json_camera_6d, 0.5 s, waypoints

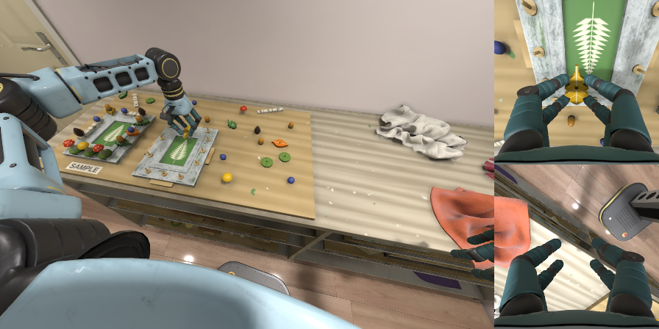R 461 182 328, 0 60 80, -91 33 -25, 42, tips 19 -29 131, 19 29 131, -19 29 131, -19 -29 131. L -221 -131 611, 1 60 80, -98 -16 13, 19, tips 19 18 130, 19 -18 131, -19 -19 130, -19 19 131. Base. Head 18 53. Camera 1342, 0 -60 -80
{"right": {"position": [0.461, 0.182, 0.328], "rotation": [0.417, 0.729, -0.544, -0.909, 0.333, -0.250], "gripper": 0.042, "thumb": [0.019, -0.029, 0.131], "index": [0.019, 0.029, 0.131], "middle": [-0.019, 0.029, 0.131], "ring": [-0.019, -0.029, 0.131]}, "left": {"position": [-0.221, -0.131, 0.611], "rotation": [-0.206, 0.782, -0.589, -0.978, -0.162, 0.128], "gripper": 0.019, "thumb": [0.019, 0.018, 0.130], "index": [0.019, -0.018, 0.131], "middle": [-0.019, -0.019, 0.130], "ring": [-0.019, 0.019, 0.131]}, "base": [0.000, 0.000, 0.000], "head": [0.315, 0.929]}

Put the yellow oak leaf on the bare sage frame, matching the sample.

{"right": {"position": [0.461, 0.182, 0.328], "rotation": [0.417, 0.728, -0.544, -0.909, 0.333, -0.250], "gripper": 0.042, "thumb": [0.019, -0.030, 0.131], "index": [0.019, 0.029, 0.131], "middle": [-0.019, 0.029, 0.131], "ring": [-0.019, -0.029, 0.131]}, "left": {"position": [-0.311, -0.189, 0.654], "rotation": [0.447, 0.719, -0.532, -0.894, 0.358, -0.268], "gripper": 0.005, "thumb": [0.019, 0.012, 0.128], "index": [0.019, -0.007, 0.127], "middle": [-0.019, -0.007, 0.126], "ring": [-0.019, 0.007, 0.126]}, "base": [0.000, 0.000, 0.000], "head": [0.314, 0.929]}
